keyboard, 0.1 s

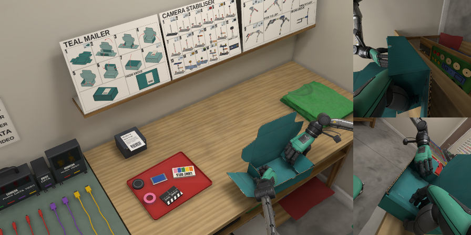R 529 1136 979, -3 100 -2, -88 -3 -48, 42, tips 15 21 125, 21 77 126, 4 78 125, -12 74 122, -28 75 109. L 340 1151 889, -34 62 71, -90 0 -43, 0, tips 15 -36 125, 21 -50 125, 4 -50 125, -13 -49 122, -28 -60 109. Base. Camera 2019, -1 66 75, 100 2 0

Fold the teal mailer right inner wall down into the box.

R> d1 f1 w1 x4 thumb 0 1 0 ring 0 2 0 little 0 -3 0
